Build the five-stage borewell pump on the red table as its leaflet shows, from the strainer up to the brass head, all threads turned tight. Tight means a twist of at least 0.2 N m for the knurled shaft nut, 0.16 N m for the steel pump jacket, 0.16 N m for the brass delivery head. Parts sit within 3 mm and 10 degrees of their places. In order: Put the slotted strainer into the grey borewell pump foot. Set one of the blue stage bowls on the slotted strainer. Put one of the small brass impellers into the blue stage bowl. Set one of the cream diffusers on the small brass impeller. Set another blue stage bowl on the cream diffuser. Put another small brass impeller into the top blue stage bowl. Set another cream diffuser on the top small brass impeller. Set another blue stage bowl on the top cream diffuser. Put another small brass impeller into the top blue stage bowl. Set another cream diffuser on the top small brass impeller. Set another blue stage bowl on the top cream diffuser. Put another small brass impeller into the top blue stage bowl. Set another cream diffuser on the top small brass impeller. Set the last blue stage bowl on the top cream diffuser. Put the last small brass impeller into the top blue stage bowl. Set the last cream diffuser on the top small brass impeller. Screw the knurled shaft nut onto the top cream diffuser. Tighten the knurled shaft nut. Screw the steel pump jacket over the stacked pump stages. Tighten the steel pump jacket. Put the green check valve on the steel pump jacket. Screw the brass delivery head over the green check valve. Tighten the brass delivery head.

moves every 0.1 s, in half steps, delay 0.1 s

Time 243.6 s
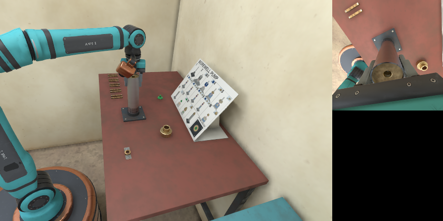C536 R470612450500600500600500505057

R495498495500548500500
R495498495500534500500
R495498495500522500500
hold
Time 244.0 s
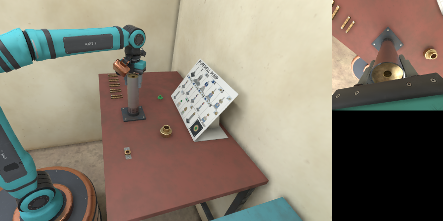C536 R470612450500600500597500477057

hold
hold
hold
R498498498500500500500
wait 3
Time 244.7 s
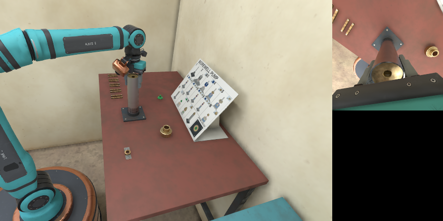C536 R470612450500600500596500473057

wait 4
R498498498500500500515
hold
hold
hold
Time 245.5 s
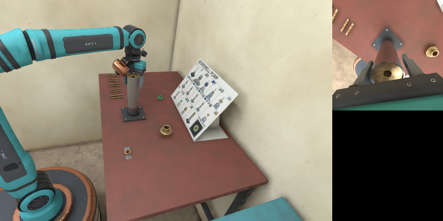C536 R470612450500600500596500473072

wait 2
R497488497500502500500
R495474497500504500500
R495450497
R495426497
R497400497
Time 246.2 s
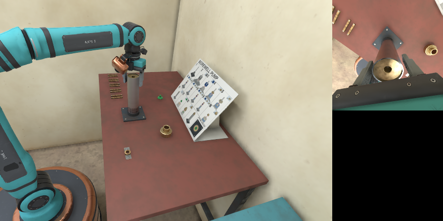C536 R470608449500600500596500471072

R503386505
R527412535
R556454572
R578510601
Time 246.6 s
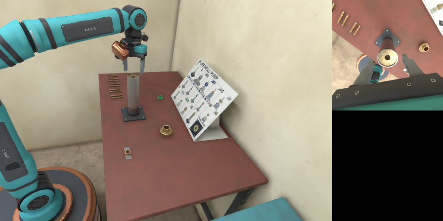C536 R471593452500600500596500471072

R589552616500500500488
R591580616
R588594611500500500474
R585604607
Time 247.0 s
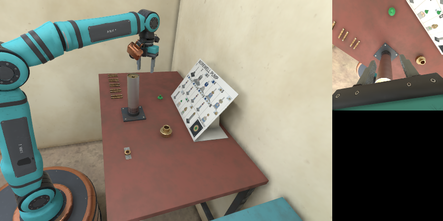C536 R485600469500600500596500471050

R580612603500500498491
R577620599
R570628591
R562634579
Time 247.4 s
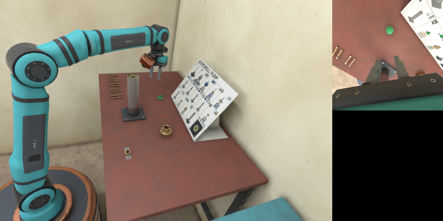C536 R497618486500600499596500471033

R550632562
R534612542
R518584522
R506548510
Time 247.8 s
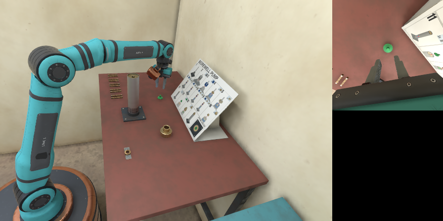C536 R505638496500600499596500471033

R502522502
hold
hold
R498498498
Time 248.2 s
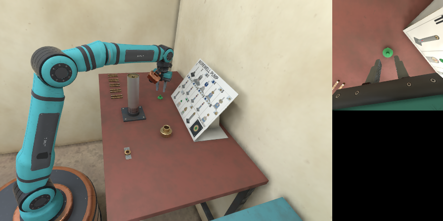C536 R506642497500600500596500471033

hold
R497500497
R498510498
R498526500
R498544500
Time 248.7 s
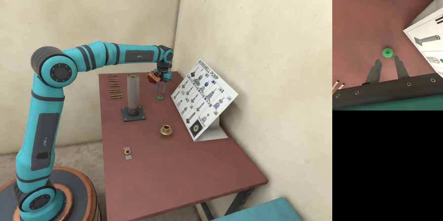C536 R506643497500600500596499471033

R498556500
R498552500
R498540498
hold
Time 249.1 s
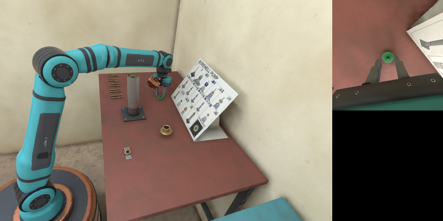C536 R506652497500600500596500471033

R498508498
hold
hold
R498498498502500502474
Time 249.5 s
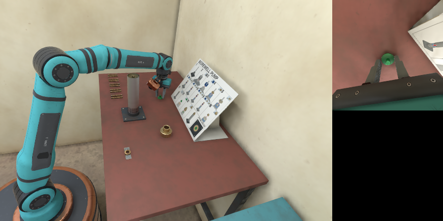C536 R506654497500600500596500471033

hold
hold
R498496500500500500500
hold
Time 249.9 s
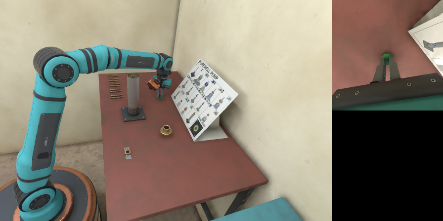C536 R506654497499600500596501471011

hold
hold
R498482498
R498464498
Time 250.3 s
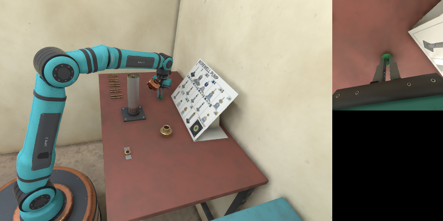C536 R506654497500600500596500471011

R497428495500496500500
R493394492500490500500
R485362482500480500500
R476346468500472500500
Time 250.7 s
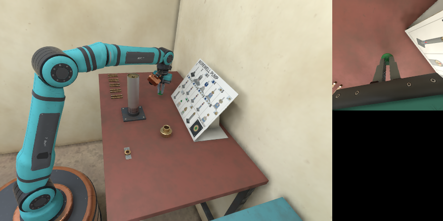C536 R506643497500600500596500474011

R464342451500464500500
R451346436500458500500
R439356423500452500500
R429364411500448500500
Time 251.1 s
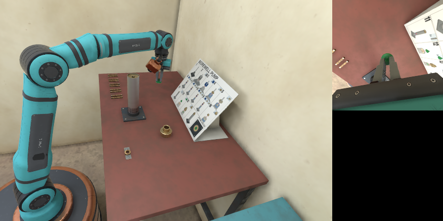C536 R500619489500600500600500493011

R421376401500448500500
R415388391500448500500
R408400386500450500500
R405412381500452500500
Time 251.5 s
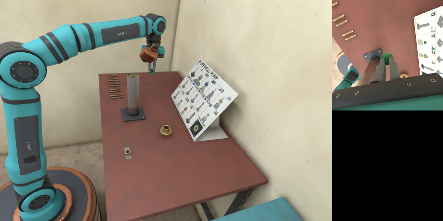C536 R489601474500600500598500521011

R404430379500458500500
R409450384500464500500
R426478406498474500500
R447500433498484500500
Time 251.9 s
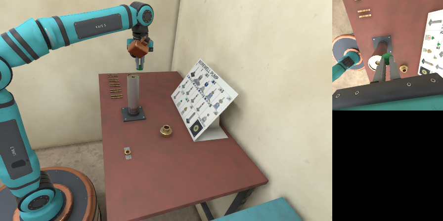C536 R475590456500600501591500542011

R471510463
R485508482500496500500
R493502492500498500500
R497498497
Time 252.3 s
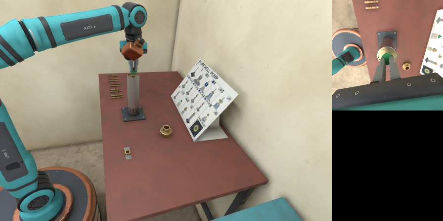C536 R470591450500600500588500547011

hold
hold
R496508499
R496518499
R496524499
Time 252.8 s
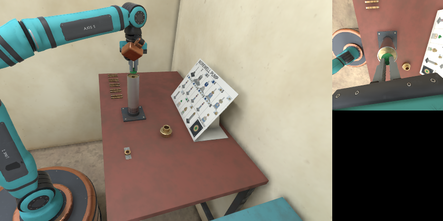C536 R470592450500600500588500547011

R498522498
R497520497
R497518497
R497512497
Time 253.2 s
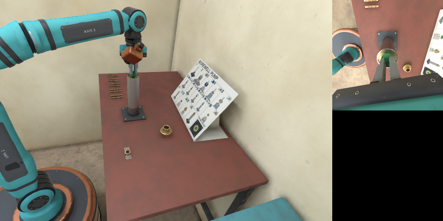C536 R470596450500600500588500547011

R498506498
hold
hold
hold
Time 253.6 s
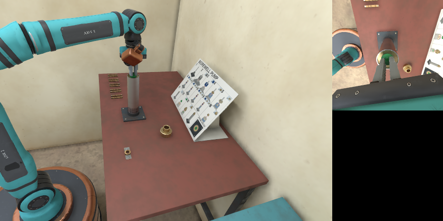C536 R470597450500600500588500547011

hold
R498498498500500500515
hold
hold
hold
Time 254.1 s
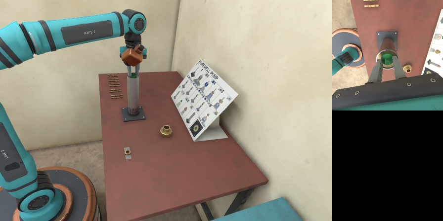C536 R470598450500600500588500547026

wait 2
R498480498500498500500
R503464495500494500500
R526450477500480500500
R553450454500466500500
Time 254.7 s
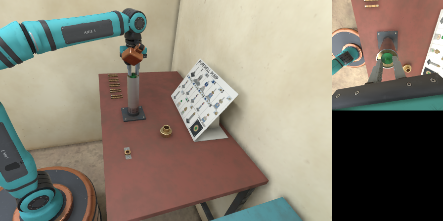C536 R470596450500600500588500548026

R585480429500446500500
R605520413500430500516
R615560404500416500500
R613586404500406500540
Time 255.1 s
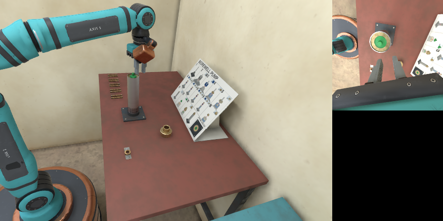C536 R481592441499600500574500567027

R608602407500400498500
R603614412500398498517
R598624419500400498500
R590632426500406498500
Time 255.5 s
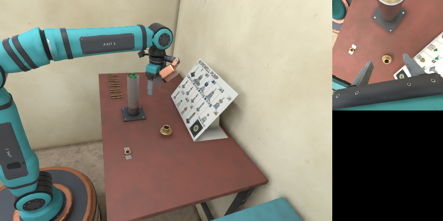C536 R499606428499600500531500595080

R578640435500416498500
R561638446500428498500
R539616461498448498500
R521588478498466498500
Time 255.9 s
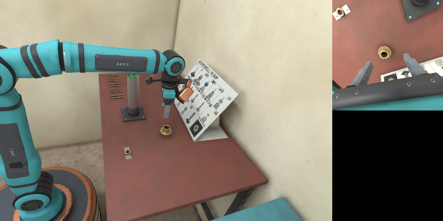C536 R511624418499600500489499599080

R508552490498482498500
hold
R500506498500496498500
hold
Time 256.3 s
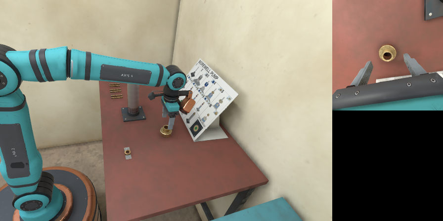C536 R515638415499600500469500595080

R498498500
hold
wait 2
R498510498
R498524498
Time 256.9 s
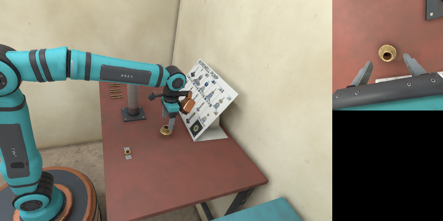C536 R515639415500600500469500595080

R498544498
R498558498
R498564500
R498564500
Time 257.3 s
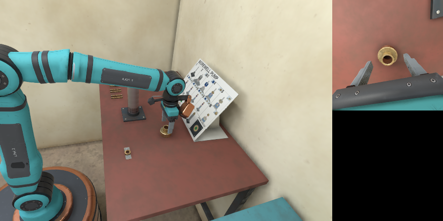C536 R515646415500600500469500595080

R498550500
R498536498
R498518498
R498508498
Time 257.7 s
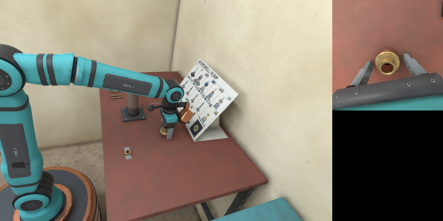C536 R515654415500600500469500595080

hold
hold
R498498500500500500466
hold
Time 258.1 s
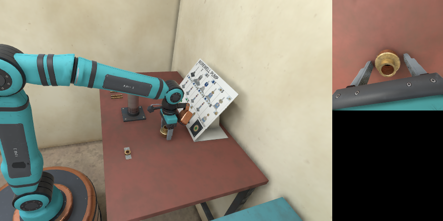C536 R515655415500600500469500595080

hold
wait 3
R498480500500498500500
R496460499500494500500
R491420504500482500500
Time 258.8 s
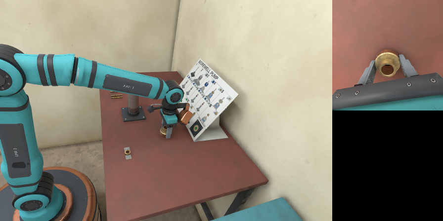C536 R515655415500600500468500595057

R486386509500466500500
R473356519500446500500
R461340528502430500500
R446336539502418500500
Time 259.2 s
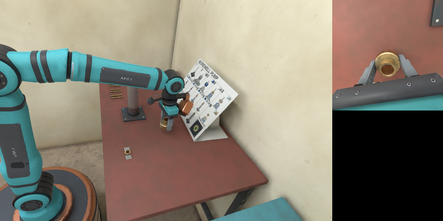C536 R514641416500600499455500589057

R434338549502408500500
R424346557500402500500
R416354564500398500500
R407362570500398500500
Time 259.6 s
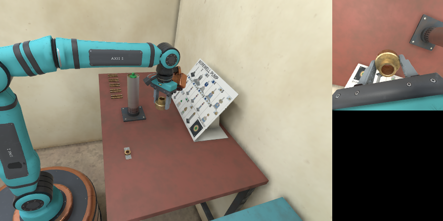C536 R505616423500600500420500559057

R399370576502398502500
R392380583502402502500
R385396587502406502500
R382432591500416500500
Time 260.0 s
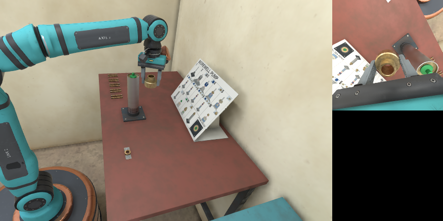C536 R490596434500600500400500509057

R387468588500428500500
R412506565502448500500
R446528539502466502500
R474530517
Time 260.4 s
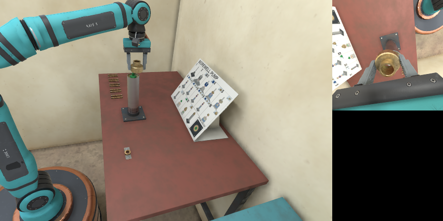C536 R473588447501600499405501468057

hold
hold
hold
hold
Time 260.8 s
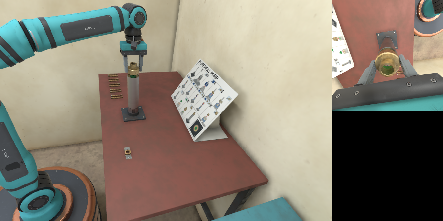C536 R470592450500600500408500461057

hold
R498504498
R498512498
R498518498
R498518498
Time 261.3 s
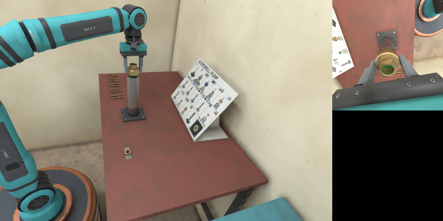C536 R470594450500600500408500461057

R497512497
hold
hold
hold
R497498497500544500500
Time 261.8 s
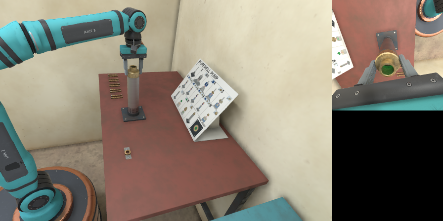C536 R470596450500600500408500461057

R497498497500590500500
R497498497500630500500
R496498499500646500500
R496498499500652500500
